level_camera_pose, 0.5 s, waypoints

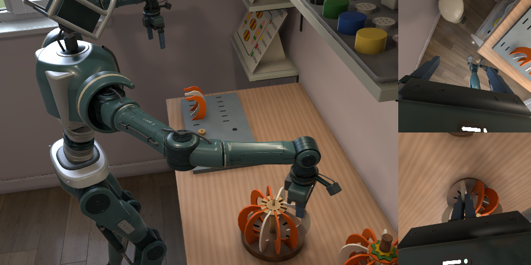R 212 901 843, 0 100 0, -47 0 -88, 5. L -242 796 1779, 0 100 0, 50 0 -87, 110. Base. Camera 1902, -4 59 81, 100 7 0
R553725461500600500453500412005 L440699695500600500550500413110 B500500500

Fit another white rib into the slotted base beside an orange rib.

R552727461500600500453500412000
